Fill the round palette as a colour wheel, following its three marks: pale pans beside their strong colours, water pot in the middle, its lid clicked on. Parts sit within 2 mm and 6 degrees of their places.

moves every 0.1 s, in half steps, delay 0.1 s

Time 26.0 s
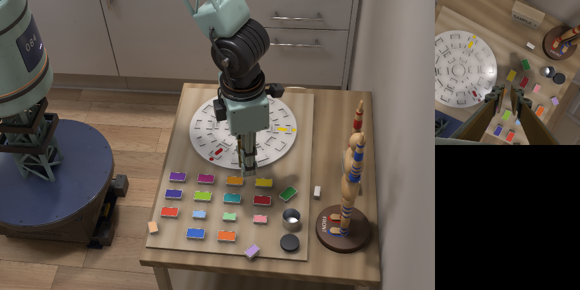C549 R502758465501600499525499403019e443578504

R449500581503438503500
R453504574503444503500
R458508562503452503500
R470510546503464503500
R480514531503476503500
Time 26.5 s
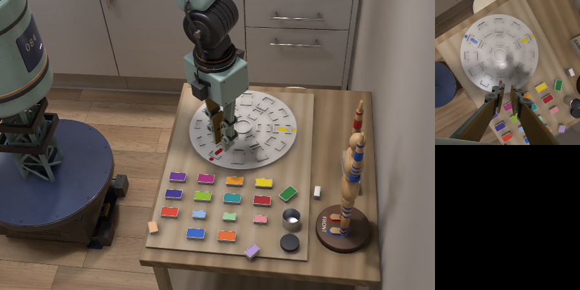C549 R489758486501600499571498430019e442568514

R490518515503488503500
R497522505
R500520500
R500512500
R500504500500500500500
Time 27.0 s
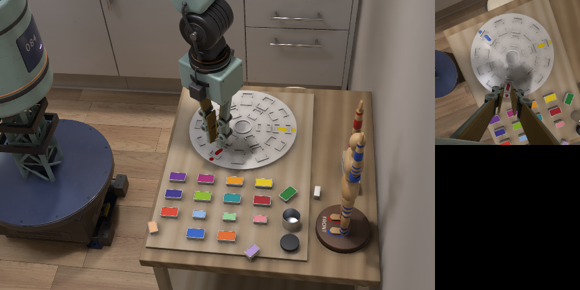C549 R486762490500600500579500438019e444571514

hold
hold
hold
R510490485500512500519
R522482467500526500500
